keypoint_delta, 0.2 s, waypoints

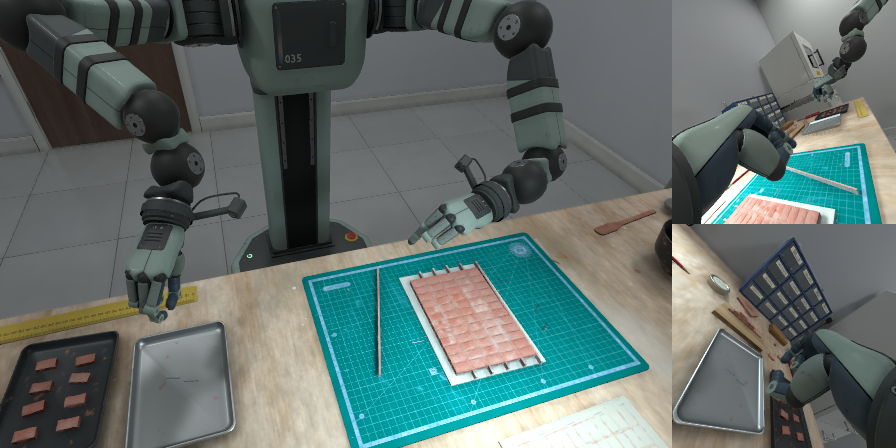R -211 444 319, -3 91 -41, -6 -42 -91, 6, tips 14 26 90, 15 52 92, 5 36 62, -8 34 55. L 129 434 454, -72 67 -15, 43 61 66, 0, tips 18 -38 67, 15 -40 104, 5 -37 63, -9 -34 56. Camera 544, 1 66 75, 100 -2 0

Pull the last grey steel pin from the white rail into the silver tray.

done
